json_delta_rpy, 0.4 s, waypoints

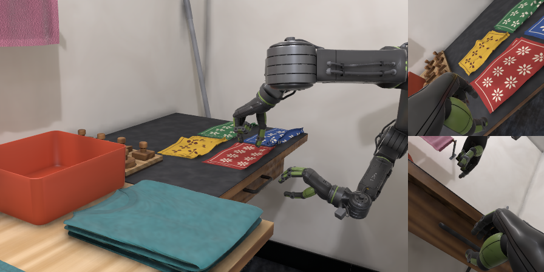R 406 46 680, 91 8 -41, 41 4 91, 28, tips 15 25 124, 21 70 125, 4 68 125, -12 69 122, -28 71 109. L 474 178 850, 0 0 -100, -99 10 0, 26, tips 15 -19 125, 15 -75 126, 7 -44 75, -10 -40 66, -21 -39 60. Base. Camera -82 1258 1201, 53 -80 -27, -83 -56 2

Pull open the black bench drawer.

{"right": {"position": {"x": 16.1, "y": 11.5, "z": 0.3}, "rotation": {"roll": 0.8, "pitch": -8.5, "yaw": -1.9}, "grip": 0.20, "thumb": {"thumb_x": 0.2, "thumb_y": 3.8, "thumb_z": -0.3}, "index": {"index_x": 0.0, "index_y": -3.7, "index_z": 0.2}, "middle": {"middle_x": 0.0, "middle_y": -1.9, "middle_z": 0.2}, "ring": {"ring_x": 0.0, "ring_y": -1.4, "ring_z": 0.0}, "little": {"little_x": 0.1, "little_y": -1.6, "little_z": 0.0}}, "left": {"position": {"x": 0.0, "y": -0.1, "z": 0.1}, "thumb": {"thumb_x": -0.1, "thumb_y": -0.2, "thumb_z": 0.0}, "index": {"index_x": -0.1, "index_y": -0.7, "index_z": -0.2}, "middle": {"middle_x": 0.0, "middle_y": -0.1, "middle_z": 0.2}, "ring": {"ring_x": -0.1, "ring_y": -0.3, "ring_z": -0.8}, "little": {"little_x": 0.3, "little_y": -0.4, "little_z": -0.7}}, "base": {"forward": 0.1, "left": 0.0, "turn_left": 0.0}}
